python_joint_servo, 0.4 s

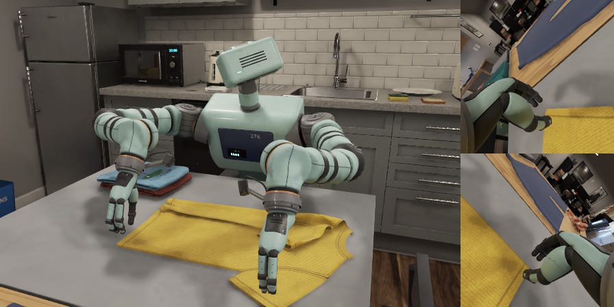R joints 112 51 -72 82 91 -87 82, 716 -100 849, 0 0 -100, 100 5 0, 28, tips 12 19 105, 18 59 105, 3 60 105. L joints 102 46 -47 51 79 -88 57, 807 248 850, 0 0 -100, -99 -14 0, 29, tips 13 -19 104, 17 -60 105, 3 -61 105. Torso joints 68. Base. Camera 1370 388 1242, -90 -34 -28, -35 94 0
right.servo_j([1.950, 0.890, -1.256, 1.438, 1.582, -1.510, 1.439])
right.gripper.move(0.028)
right.move_thumb(0.012, 0.019, 0.105)
right.move_index(0.018, 0.059, 0.105)
right.move_middle(0.003, 0.060, 0.105)
left.servo_j([1.777, 0.804, -0.821, 0.886, 1.382, -1.533, 1.002])
left.gripper.move(0.029)
left.move_thumb(0.013, -0.019, 0.104)
left.move_index(0.017, -0.060, 0.105)
left.move_middle(0.003, -0.061, 0.105)
torso.move(0.068)
base.move(0.000, 0.000, 0.000)

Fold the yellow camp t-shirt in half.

right.servo_j([1.919, 0.876, -1.263, 1.438, 1.540, -1.481, 1.444])
right.move_thumb(0.013, 0.019, 0.105)
left.servo_j([1.732, 0.816, -0.821, 0.909, 1.361, -1.494, 0.995])
left.gripper.move(0.030)
left.move_thumb(0.013, -0.018, 0.104)
